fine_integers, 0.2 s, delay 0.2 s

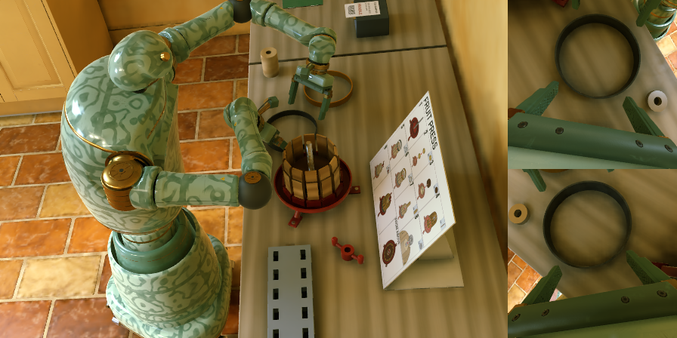R 426 107 38, 29 36 -89, 78 -63 0, 110. L 527 230 43, -29 -36 -89, -77 64 0, 110. Base. Camera 661 -1294 1489, -14 66 -74, 99 6 -13
42596,10748,3814,-25879,-12310,-6321,10984,52678,22987,4337,11491,-24354,2881,11000,0,0,0

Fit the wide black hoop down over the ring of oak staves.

42632,10694,3203,-25866,-12339,-6366,10984,52621,23053,3788,11489,-24343,2881,11000,17,2,0
